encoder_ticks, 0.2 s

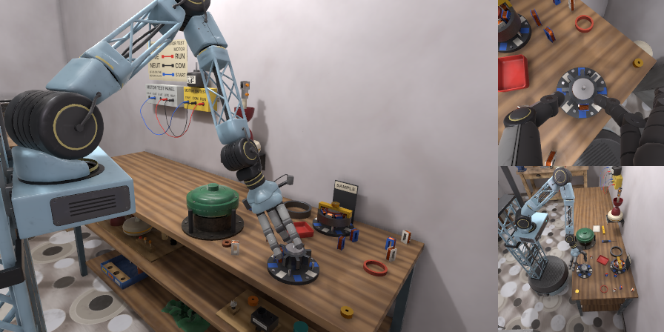R joints -26 49 -37 136 -16 -24 148, 600 -143 128, 42 -31 -85, -58 -81 1, 53, tips 0 -42 177, 30 124 157, 0 34 179, -30 125 157. Torso joints 633. Base. Camera 12 -741 583, 57 77 -29, 81 -59 3
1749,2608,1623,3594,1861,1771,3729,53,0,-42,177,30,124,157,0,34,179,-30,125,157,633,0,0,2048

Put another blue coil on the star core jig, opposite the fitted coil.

1764,2597,1644,3507,1916,1899,3745,46,0,-38,176,30,125,157,0,31,178,-30,126,157,633,0,0,2048
